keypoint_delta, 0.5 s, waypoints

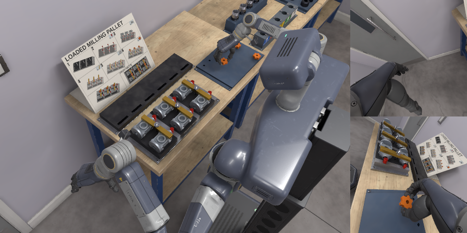R 280 1129 1175, 0 100 1, -95 0 -31, 29, tips 15 23 125, 24 67 125, 6 67 125, -10 41 57, -22 41 51. L -211 943 414, 7 99 -13, 97 -10 -24, 96, tips 15 12 123, 21 -106 124, 4 -106 125, -13 -107 122, -28 -104 102. Base. Camera 1215, 3 81 59, 100 -3 0

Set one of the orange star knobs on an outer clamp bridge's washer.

R423470406481500501517499495t502523493i498489497m500489496r499501499l500500500 L500500500 B500500500
